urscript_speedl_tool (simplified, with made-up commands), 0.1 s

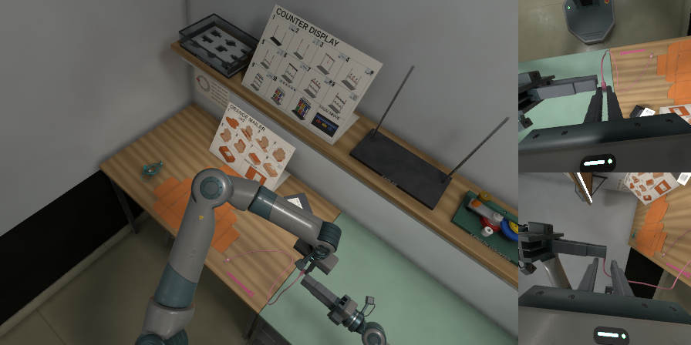R 280 1115 348, -77 0 64, 0 100 -1, 30. L 277 1104 384, 0 100 0, -77 0 64, 11. Base. Camera 2308, 9 82 57, 99 -11 0

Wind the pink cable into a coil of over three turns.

right: speedl(in_tool([-0.006, 0.000, 0.023, 0.00, 0.00, 0.00]), a=5)
right: rq_move(196)
left: speedl(in_tool([0.000, 0.000, 0.000, 0.00, 0.00, 0.00]), a=5)
left: rq_move(255)
set_base([0.000, 0.000, 0.00])
